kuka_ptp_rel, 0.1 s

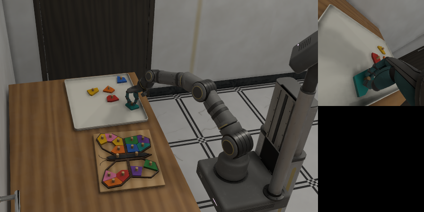R joints 72 54 12 57 8 36 -30, 361 -550 830, 0 0 -100, 73 -69 0, 9, tips 13 28 105, 20 48 106, 6 50 105. Torso joints 445. Base. Camera 809 1097 2053, -28 -76 -59, -95 30 6

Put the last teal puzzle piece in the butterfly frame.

GRIP(0.0)
SET_index({index_x 0.1, index_y 0.9, index_z 0.5})
